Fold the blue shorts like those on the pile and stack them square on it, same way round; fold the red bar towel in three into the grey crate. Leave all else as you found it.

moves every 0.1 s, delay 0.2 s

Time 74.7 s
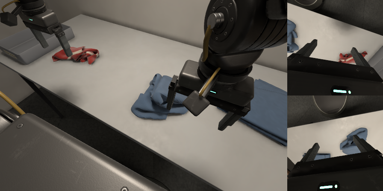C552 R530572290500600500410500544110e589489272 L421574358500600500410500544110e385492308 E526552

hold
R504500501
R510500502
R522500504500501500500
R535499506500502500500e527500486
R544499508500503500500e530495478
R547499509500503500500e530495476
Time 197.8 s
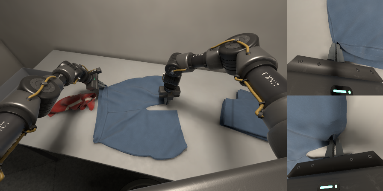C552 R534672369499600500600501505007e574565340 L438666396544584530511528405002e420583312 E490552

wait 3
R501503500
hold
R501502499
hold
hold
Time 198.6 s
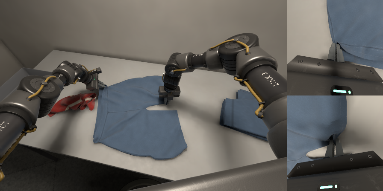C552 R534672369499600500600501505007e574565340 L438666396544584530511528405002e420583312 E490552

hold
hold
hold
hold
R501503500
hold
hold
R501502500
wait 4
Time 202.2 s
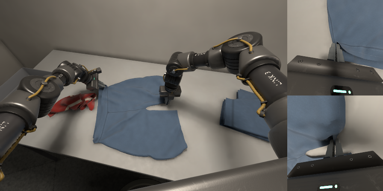C552 R535670368497600500600502505005e578563340 L438666395544584530511528405002e420583311 E490552

R506498494501500506500
R506501494501500507500
R507505493501500507500
R507507493501500507500
R506506494501500506500
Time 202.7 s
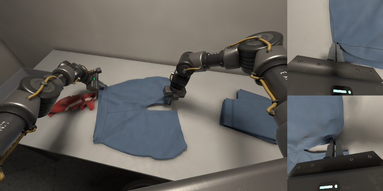C552 R538669365487599502599513505005e589563337 L438666395544584530511528405002e420583311 E490552

R504504496500500505500
R502503498
hold
hold
hold
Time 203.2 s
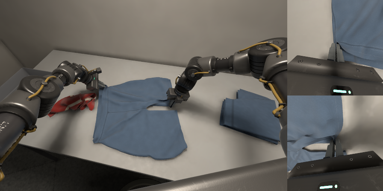C552 R540671364480598503598520505005e595566335 L438666395545584530511528405002e420583311 E490552

hold
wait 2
R500500504
R500500508
R501500511501500500500
R501500511
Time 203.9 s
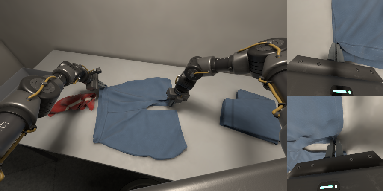C552 R540671365480598503598520505005e595566335 L438666395545584530511528405002e420583311 E490552

R501500511
R500500509
R500500506500500500500
hold
hold
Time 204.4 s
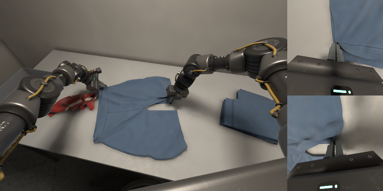C552 R540671370480598503598520505005e592566336 L438666395544584530511528405002e420583311 E490552

R500500500
hold
R500500500500500500504
hold
R500500500500500500512
hold
R500500500500500500497
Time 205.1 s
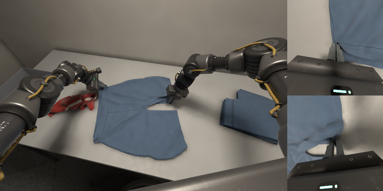C552 R540671370480598503598520505015e592566336 L438666395544584530511528405002e420583311 E490552

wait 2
R500500500500500500496
hold
R500500500500500500503
R500499500500500500512
hold
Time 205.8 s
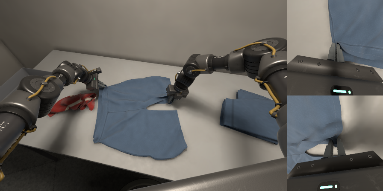C552 R540671370480598503598520505013e592566336 L438666395544584530511528405002e420583311 E490552

hold
R500500499
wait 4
R504494500
R508487500501500498503
R511479502503501497500
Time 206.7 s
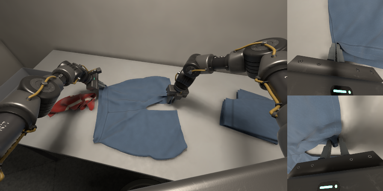C552 R540671370480598503598520505025e593566336 L438666395544584530511528405002e420583311 E490552

R512474505504501495514
R511473519507501494500
R507476534510501493511e489479505
R505483544511501494500
R503489549511501494500
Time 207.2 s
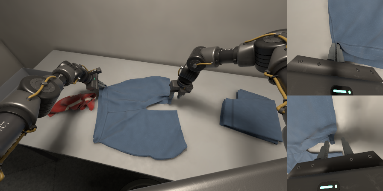C552 R545660376487598511599513505046e594557337 L438666396544584530511528405002e420583312 E490552

R501495548511501495500
R496499545511500496500
R492503542510500497500
R489506541510500498500
R489507531508499498500
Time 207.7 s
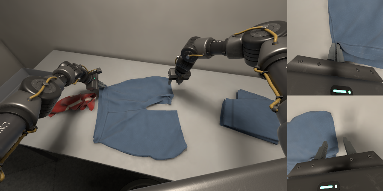C552 R545656399495595530600503506050e582558340 L438667395544584530511528405002e420583311 E490552

R492506521505499499500
R496503510
R500501503501500500500
hold
hold
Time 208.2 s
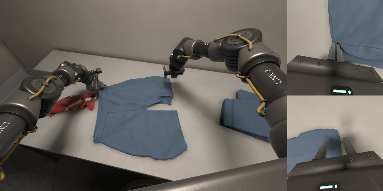C552 R542659411497593538600501507050e574562340 L438667395544584530511528405002e420583311 E490552

hold
R499503501
R499507503
R499514505
R499518507
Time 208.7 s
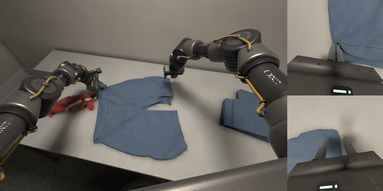C552 R542660411497592538600501506050e573563340 L438666396544584530511528405002e420583311 E490552

R499521508
R499520509
R499515507
R499510505
hold
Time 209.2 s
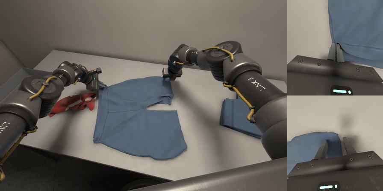C552 R541669415497592538600501507050e564573339 L438667395544584530511528405002e420583311 E490552

hold
R501500500
hold
hold
hold
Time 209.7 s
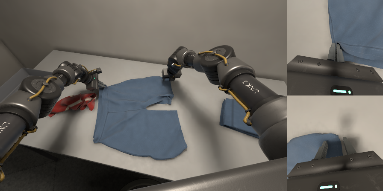C552 R541671416497592538600501507050e563575339 L438667395544584530511528405002e420583311 E490552

hold
R500500500
R500501501
R500502501
R500502501
R499502500
R499502500
R500502500
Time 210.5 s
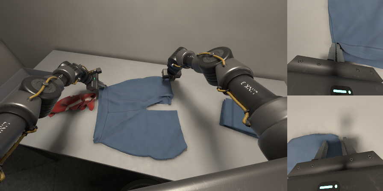C552 R541671416497592538600501507050e561576338 L438667395544584530511528405002e420583311 E490552

R500502501
R500502501
R500502501500500500494
hold
hold
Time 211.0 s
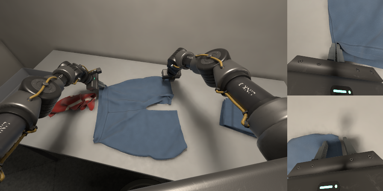C552 R541672417497592538600501507050e560577338 L438666396544584530511528405002e420583311 E490552

hold
R501502500500500499493
hold
hold
hold
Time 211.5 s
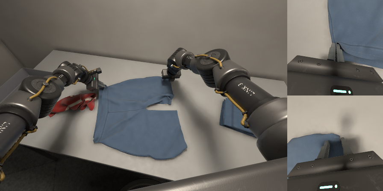C552 R541672417497592538600501507037e560578338 L438666396544584530511528405002e420583311 E490552

R501502500500500500490
R501503500500500500490
R502503500500500499503
hold
R502502500500501499496
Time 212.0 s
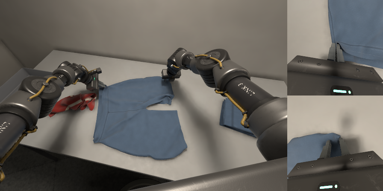C552 R541672417496592538600501507028e560578338 L438666396544584530511528405002e420583312 E490552

hold
R501503500500500500500
hold
R501503499500500500492
hold
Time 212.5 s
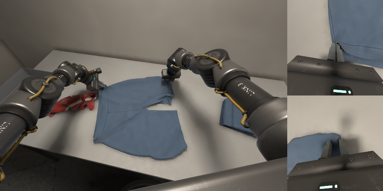C552 R541672417497592539600501507024e560578338 L438666396544584530511528405002e420583312 E490552

R502503500500500499494
hold
R503503500499500499495
hold
R502503500500500499495
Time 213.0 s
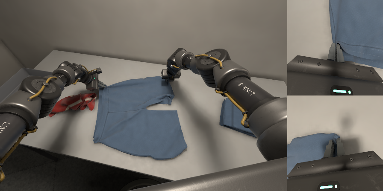C552 R541672417497592539600501507009e560578338 L438666396545584530511528405002e420583312 E490552

R502503499500500499495
hold
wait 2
R502503500500501500490
hold
hold
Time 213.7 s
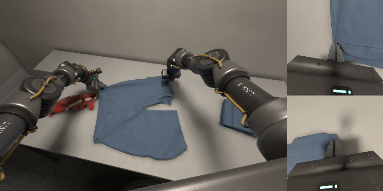C552 R541672417497592539600501507003e560578338 L438666396545584530511528405002e420583311 E490552

hold
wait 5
R502499500
R502494502502499500500
R502487505504498500500
R502482508505498500500
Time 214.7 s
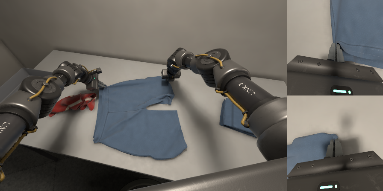C552 R541671417497592539600501507003e561576338 L438667395545584530511528405002e420583311 E490552

R501482510507498500500
R500487512508498501500
R499494513508498500500
R499499515508498500500
R498504516509498500500
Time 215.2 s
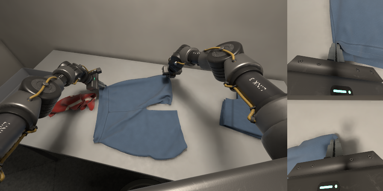C552 R541665422494587548599501510003e567572340 L438666396545584530511528405002e420583311 E490552

R498507516509498500500
R498508512507499499500
R500507509505500499500
R500504505
hold
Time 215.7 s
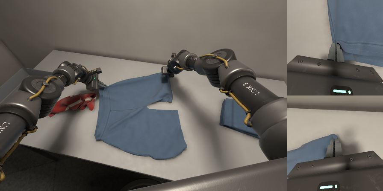C552 R539667428493581559599499513003e565577338 L438666396545584530511528405002e420583311 E490552

hold
hold
hold
R501502501 L498503500
R501504501 L497505500
R500505500501500500500 L497507500
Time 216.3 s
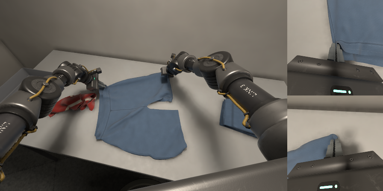C552 R539668429493580560599499513003e563580337 L438667396545584530511528405002e421584311 E490552

R501504500 L498505500
R501503500 L499503499
hold
hold
hold
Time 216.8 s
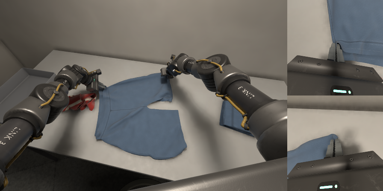C552 R538670429492579560599500513003e562582337 L437669395545584530511528405002e424589309 E490552

L499500500
hold
R501500500500500500510 L499500500500500500510
R501500500500500500505 L499500500500500500506
hold
hold
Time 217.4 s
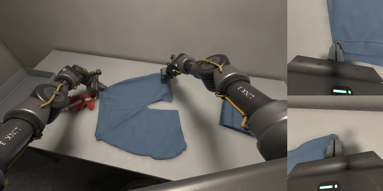C552 R538670429492579560599500513007e562582337 L437669396545584531511529405002e424590309 E490552

hold
hold
hold
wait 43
R500500500500500500508 L500500500500500500506
hold
